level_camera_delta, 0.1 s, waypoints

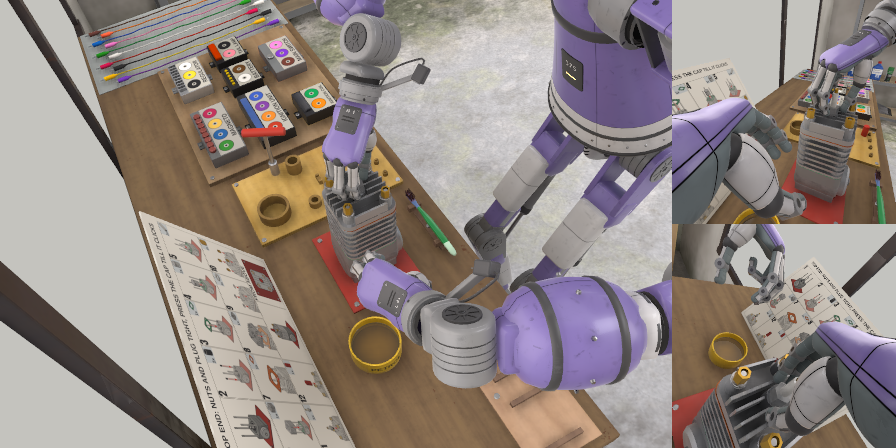R -40 674 579, -2 100 -3, -44 -4 -90, 28, tips 16 25 124, 23 68 126, 7 68 126, -10 41 66. L 14 678 406, 15 78 60, 91 13 -40, 49, tips 15 -15 124, 24 -78 126, 6 -79 125, -10 -41 66. Base. Camera 891, -9 80 59, 99 11 0

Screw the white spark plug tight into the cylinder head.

R498498498499450499499t500500500i500500500m499499499r500500499 L500500500500500500499t500501500m500500500r500500499 B500500500
